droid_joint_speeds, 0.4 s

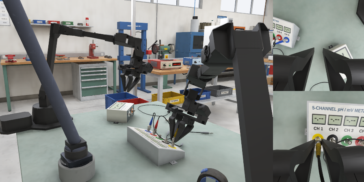R joints 48 32 79 20 85 44, 301 -96 61, -42 5 -91, 2 100 4, 13. L joints 38 12 88 14 94 44, 321 202 169, -32 -6 -95, -12 99 -2, 18. Camera -213 -540 373, 60 77 -23, 79 -62 1

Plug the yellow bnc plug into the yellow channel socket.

[-0.01, 0.01, -0.01, 0.00, 0.03, 0.01, 0.95, 0.00, 0.00, 0.00, 0.00, 0.00, 0.00, 0.73]
